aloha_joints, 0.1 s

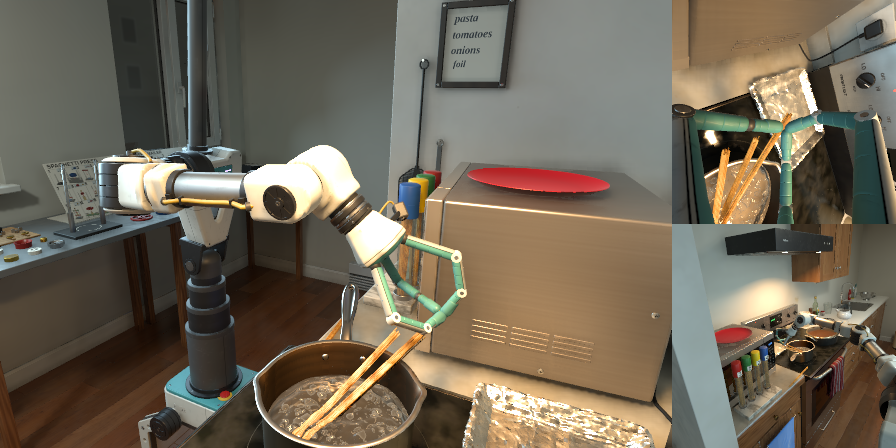R joints 113 51 -106 51 -71 49 -137, 870 -431 1071, 71 11 -70, 51 -76 40, 3, tips 0 -8 162, 3 6 168, -5 7 167. Torso joints 277. Base. Camera 949 -994 1384, -41 86 -29, 90 44 2
[1.967, 0.893, -1.850, 0.887, -1.235, 0.864, -2.394, 0.02, 0.000, -0.008, 0.162, 0.003, 0.006, 0.168, -0.005, 0.007, 0.167, 0.277, 0.000, 0.000, 0.000]

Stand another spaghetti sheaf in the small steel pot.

[1.951, 0.910, -1.848, 0.908, -1.240, 0.841, -2.392, 0.00, 0.000, 0.000, 0.159, -0.007, -0.004, 0.157, 0.005, -0.003, 0.158, 0.277, 0.000, 0.000, 0.000]
